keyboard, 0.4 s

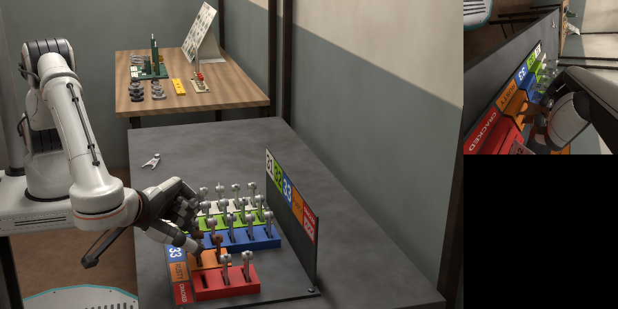R -74 591 969, 76 64 15, -18 -1 98, 9, tips 25 44 154, 25 84 156, 9 64 89, -15 61 80, -31 59 72. Base. Camera 665, -1 38 92, 100 2 0

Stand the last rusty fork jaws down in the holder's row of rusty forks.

> f10 x9
